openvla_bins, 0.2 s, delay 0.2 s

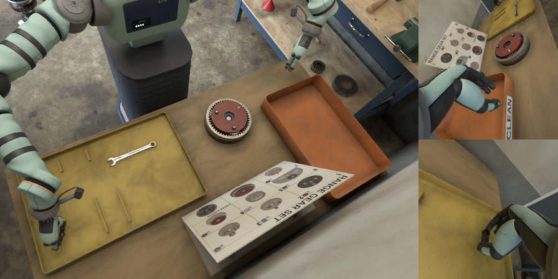R -425 276 775, -12 42 90, -3 90 -43, 4, tips 15 27 90, 15 49 92, 5 36 59. L 292 -272 966, -11 42 90, 37 -82 43, 20, tips 12 -23 104, 20 -55 106, 6 -56 105. Base. Camera 890, 12 -42 -90

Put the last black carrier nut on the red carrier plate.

153 108 112 130 120 110 1 128 128 128 128 128 128 128 128 128 128 128 128 128 128 128 64 128 128 128 128 128 128 128 128 128 128 128 128
